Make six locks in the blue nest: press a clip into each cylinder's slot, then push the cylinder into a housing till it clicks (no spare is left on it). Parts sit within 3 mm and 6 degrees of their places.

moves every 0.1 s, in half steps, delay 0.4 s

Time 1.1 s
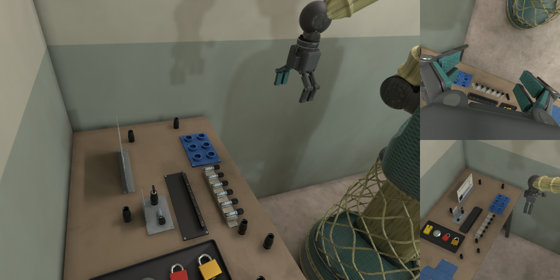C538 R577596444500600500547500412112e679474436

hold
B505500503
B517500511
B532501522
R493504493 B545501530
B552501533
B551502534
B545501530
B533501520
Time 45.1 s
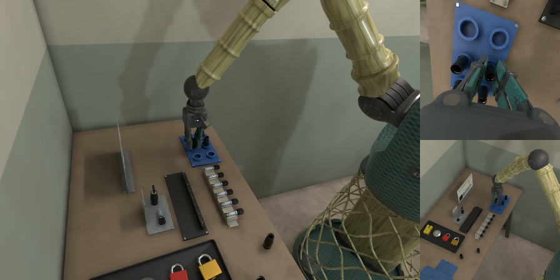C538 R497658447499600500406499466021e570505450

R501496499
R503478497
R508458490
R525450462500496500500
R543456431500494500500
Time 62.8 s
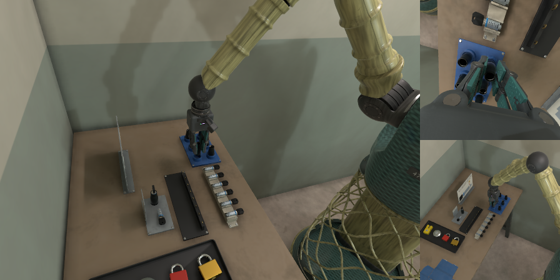C538 R502652433500600500406500465021e577499440

R500502500
R500508500
R500510500
R500508500
R500508500
R500508500
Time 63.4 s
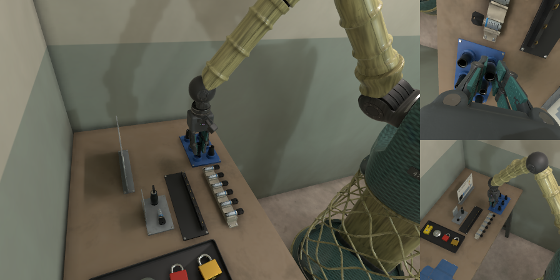C538 R502652433500600500406500465021e576499440

R500508500
R501508499
R500510500
R500512500
R500510500
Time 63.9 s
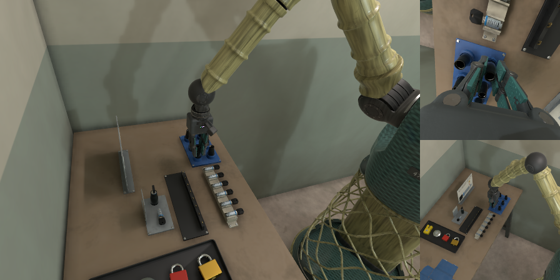C538 R502655433500600500406500465021e575501439

R500510500
R500510500
R500508500
R500500500
hold
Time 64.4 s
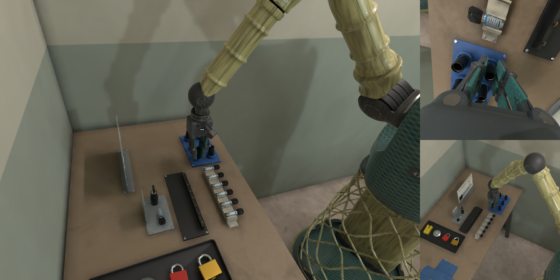C538 R502658433500600500406500465021e573503439

hold
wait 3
R500500500500500500520
hold
hold
hold
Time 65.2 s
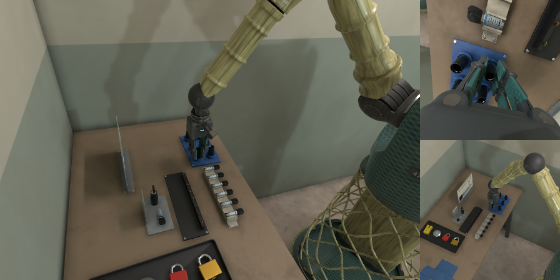C538 R502658433500600500406500465021e572503439

R501490499
R501472499
R508458488503500500500
R519454461504500502500
R513462437508500503500
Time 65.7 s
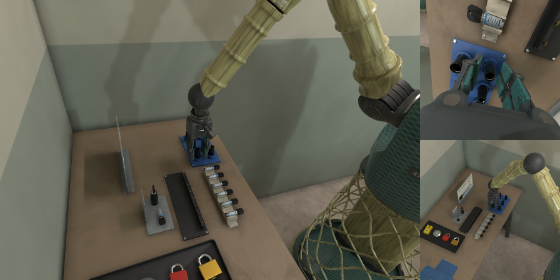C538 R502658433500600500406500465041e572503439

R477480429512500505500
R443498433514500504500
R430506447513500502500
R442508466508500503500e480536448
R464510481506500503500e482526474
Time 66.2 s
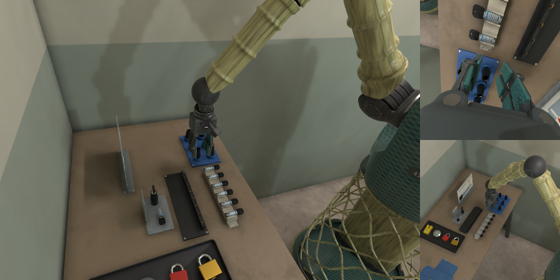C538 R503648424498600504406499465041e580498430

R485514492503500503500
R494510497
hold
hold
hold
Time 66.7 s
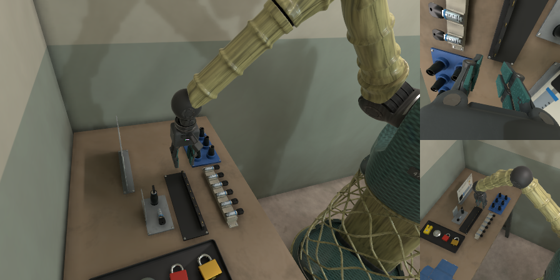C538 R489651414496599514406501465041e576507412

R500500500
hold
R501506499500500500471
R503518494
R502528493
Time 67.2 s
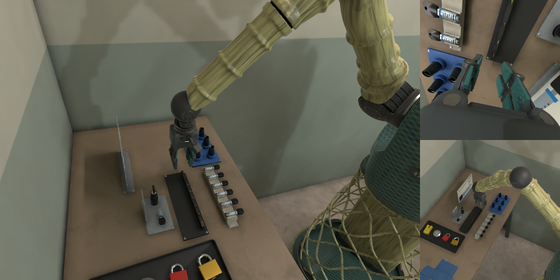C538 R489651413495599513406500465041e575507411

R502526496
R501518499
R501508499
R501502499
R500500500
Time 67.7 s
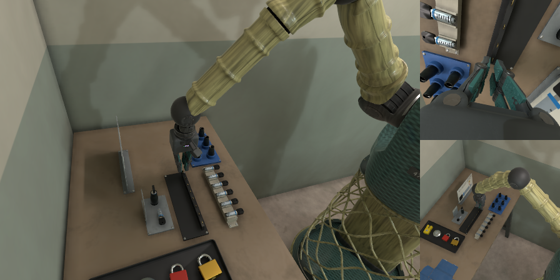C538 R489655412495599513406500465012e574509410

hold
hold
hold
R501498499500500500488
hold
hold
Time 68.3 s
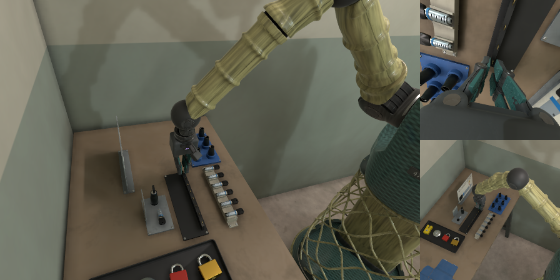C538 R489658412495599513406500465012e572511409

hold
hold
R500494500
R503486500
R507472502
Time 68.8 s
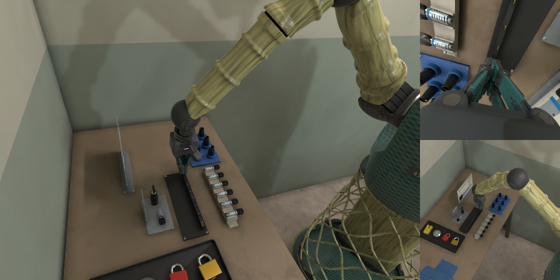C538 R489658412495599513406500465000e572511409

R522464507
R552472515
R573484521
R575492524
R564494520
R546496515
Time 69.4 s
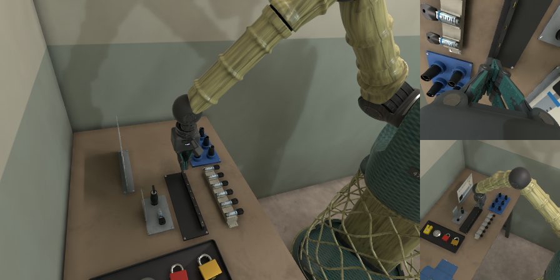C538 R491653413495599513406500465000e576507410

R529498509
hold
hold
hold
hold
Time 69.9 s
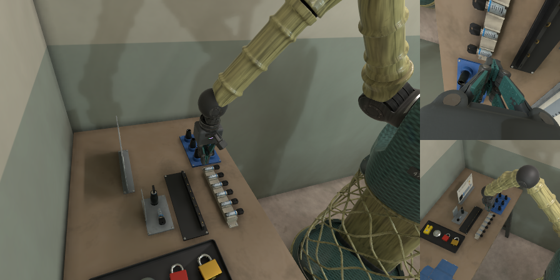C538 R508650418495599513406500465000e586498412

hold
R501510499e493504507
R501522499
R500522500
R500516500
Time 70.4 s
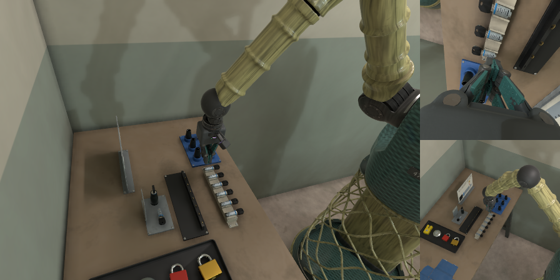C538 R510650419495599513406500465000e586498412

R501508499
R501506499
hold
hold
hold
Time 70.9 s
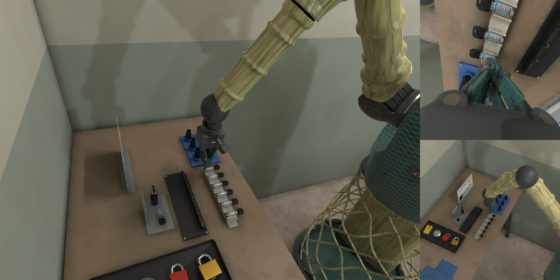C538 R510655419495599513406500465000e583500412

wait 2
R500502500
hold
R497502500
hold
R501502501
hold
R503500500
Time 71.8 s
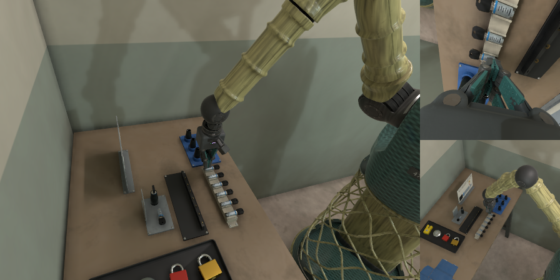C538 R510655418495599513406500465000e583500412

R501502499
hold
R500502497
hold
R500502500
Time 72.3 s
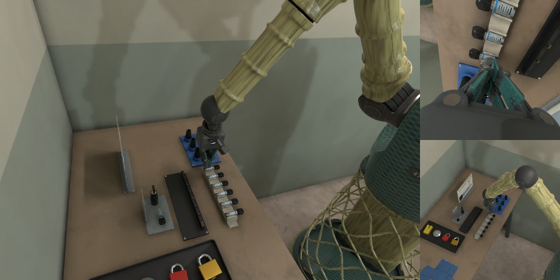C538 R510656419495599513406500465000e583501412

hold
R500502503
hold
R500502500
R501502499
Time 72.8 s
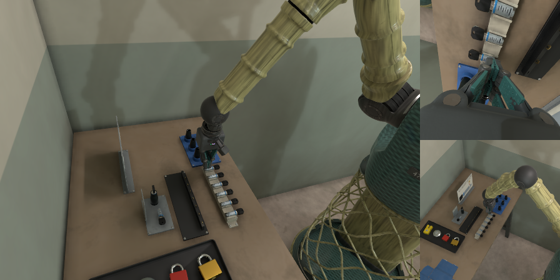C538 R510656418495599513406500465000e583501412

hold
hold
hold
R500496500
R499494499
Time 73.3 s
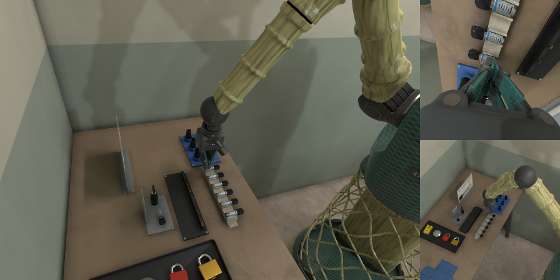C538 R510657419495599513406500465000e582501412

R499494499
hold
hold
hold
R500500500500500500510
hold
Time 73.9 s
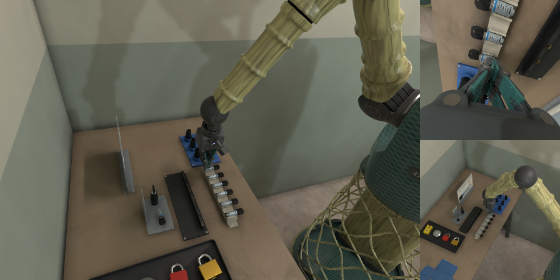C538 R509656419495599513406500465000e582501412

R500498500
R501492499
R501488499
R499490499500500500492
R493496498
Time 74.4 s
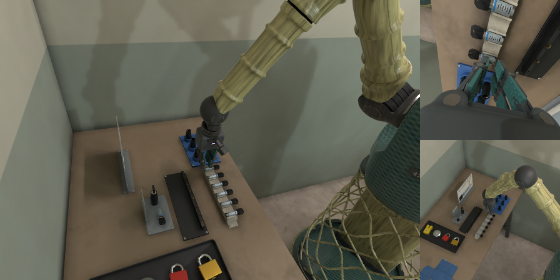C538 R509656419495599513406500465016e582501412

R490500498
R489500497
R493502498
R499508499
R500510500
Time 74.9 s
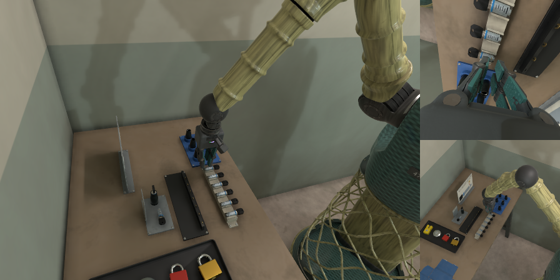C538 R508654418495599513406500465016e583500412

R500510500
hold
hold
hold
R497482497
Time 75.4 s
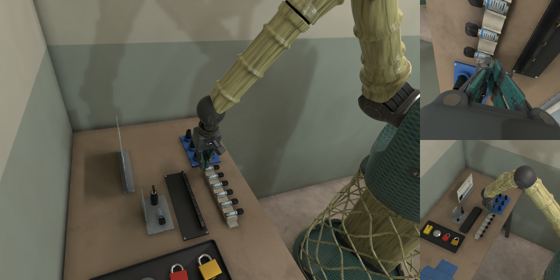C538 R507656418495599513406500465006e581502411

R490468492
R470474476499500501500
R450490459
R443502455
R448502461
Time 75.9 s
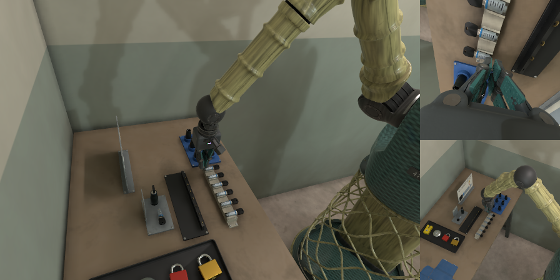C538 R506654418495599513406500465006e582502411

R463500471
R477498480
R488500489
hold
hold
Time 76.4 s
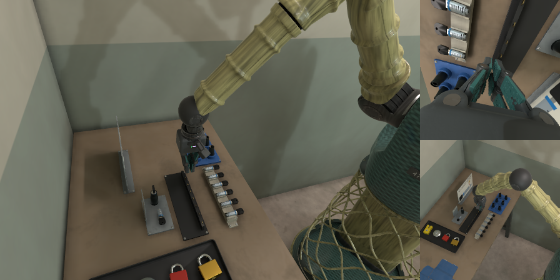C538 R495652409496599513406500465006e579506407

hold
R503512497500500500505e493504504
R503522494
R503524494
R502518496
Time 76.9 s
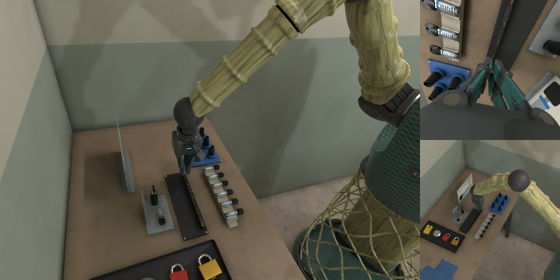C538 R491652406495599513406500465006e577508406

R501510499
R500504500
hold
hold
hold
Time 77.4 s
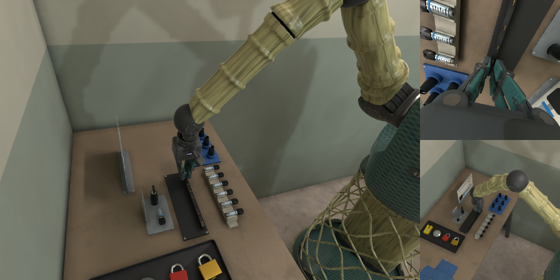C538 R492657405495599513406500465011e575510405

R501500501500500500489
hold
R501500499
R501498499
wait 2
R501496499
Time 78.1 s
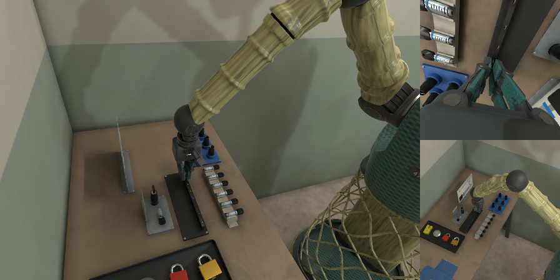C538 R492658405495599513406500465008e575511405

R501494499
R504482499
R508468500
R529464506
R559474511
R574486514
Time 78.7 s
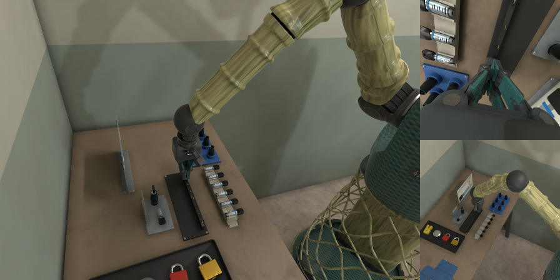C538 R492657405495599513406500465000e575510405

R576492515
R563496513
R545498508501500499500
R525498504
R510498499
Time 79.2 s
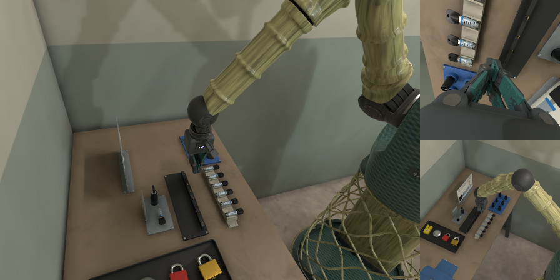C538 R503651407495599512406499465000e584502406

R503500500
hold
hold
hold
R501512499
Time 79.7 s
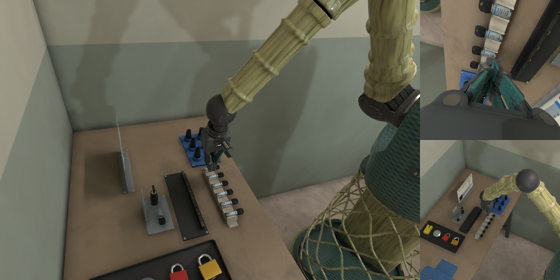C538 R513650409495599513406500465000e590497406

R500522497
R499524499
R500516500e488508505
R503510500
hold
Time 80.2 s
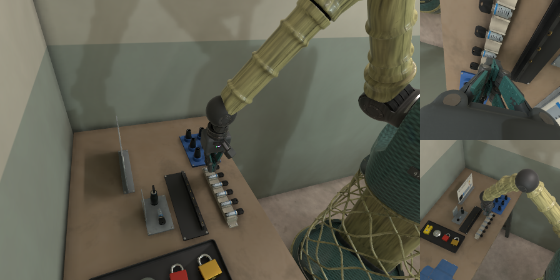C538 R513651409495599513406500465000e589498406

R500502500
hold
R500500500
hold
hold
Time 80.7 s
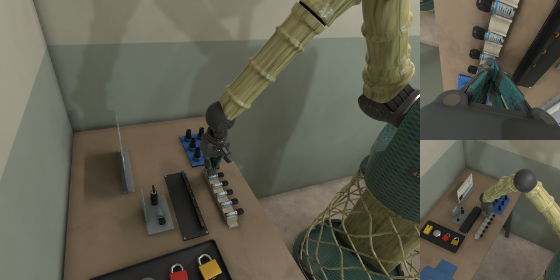C538 R513655409495599513406500465000e587500406

hold
R499502499
hold
hold
hold
R501502499
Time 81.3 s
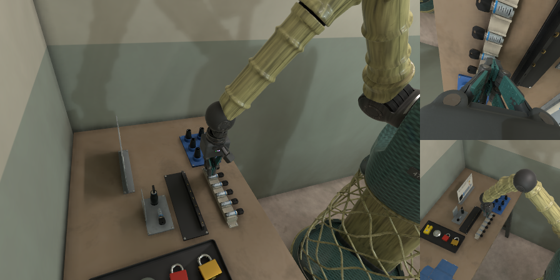C538 R513655409495599513406500465000e586500406

R503502500
hold
R503502497
hold
R501504499
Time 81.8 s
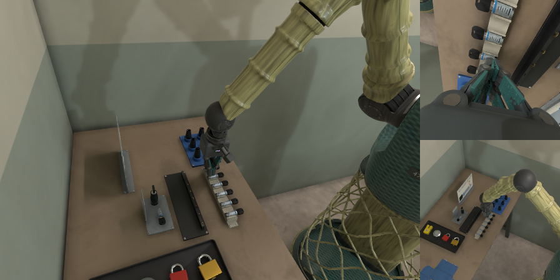C538 R513655409495599513406500465000e586500406

R500504500
hold
R500502500
R500502503
hold
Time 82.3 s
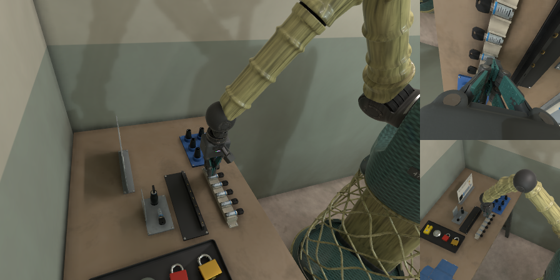C538 R513655409495599513406500465000e587500405

R500502500
hold
hold
hold
hold
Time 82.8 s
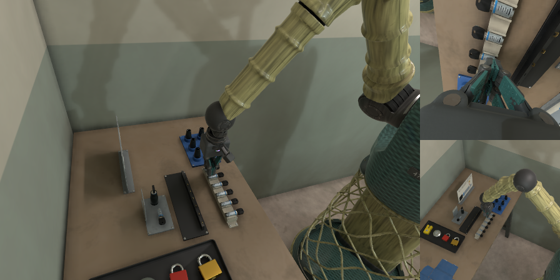C538 R513655409495599513406500465000e586500406

R503502500
hold
hold
R503502500
hold
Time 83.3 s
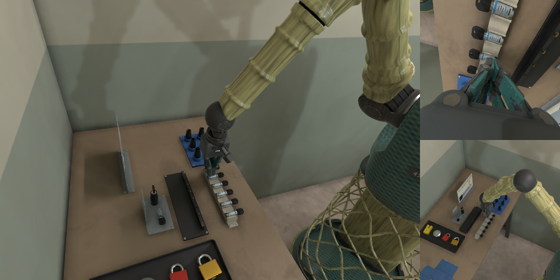C538 R513655409495599513406500465000e586500406

R500504500
R499502499
R499502499
hold
R501502499
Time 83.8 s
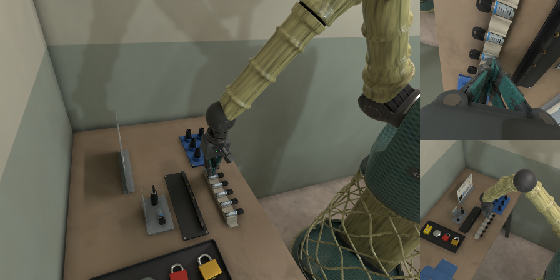C538 R513655409495599513406500465000e587500406

hold
hold
R501504501
hold
R500502503
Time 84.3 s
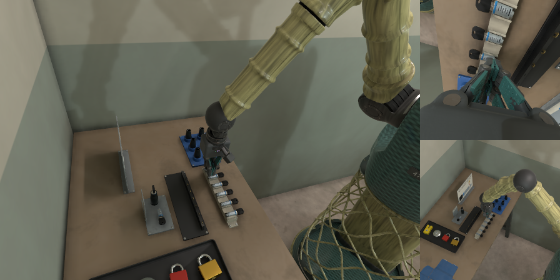C538 R513655409495599513406500465000e586500405

hold
hold
R501502499
hold
hold
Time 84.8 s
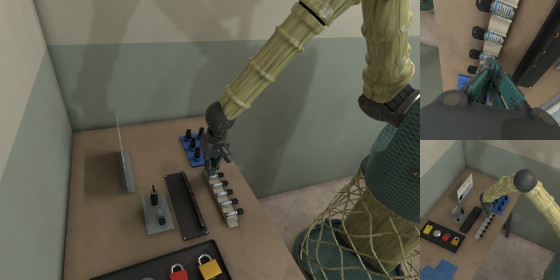C538 R513655409495599513406500465000e586500406

hold
hold
R500502500
hold
R497504500
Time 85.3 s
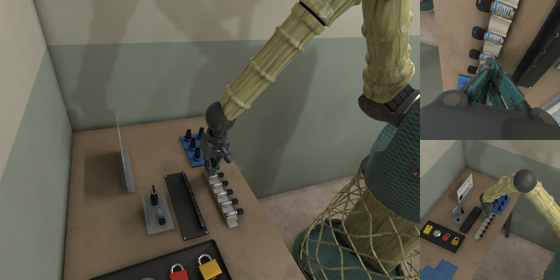C538 R513655409495599513406500465000e586500406

R497502500
R500502500
R501502501
R504502502
hold
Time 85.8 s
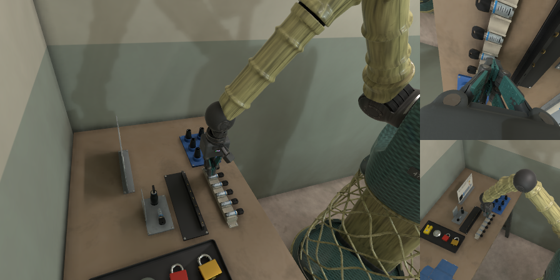C538 R513655409495599513406500465000e586500406

R501502499
R500502497501500499500
hold
R500504500
hold
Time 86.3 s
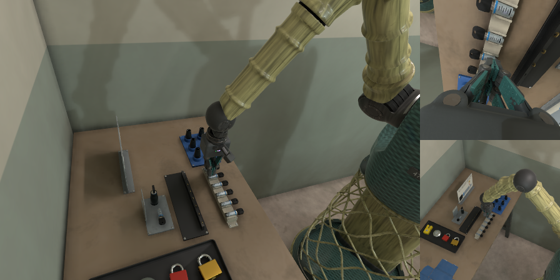C538 R513655409495599513406500465000e586500406

R500502503
hold
hold
hold
hold
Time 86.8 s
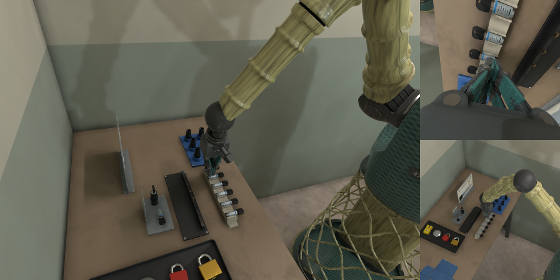C538 R513655409495599513406500465000e586500405

hold
R500502500
hold
R499502499
hold
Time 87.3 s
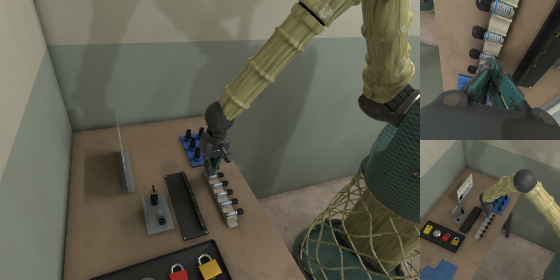C538 R513655409496599513406500465000e586500406

hold
hold
R503504500
R503502500
R503502500
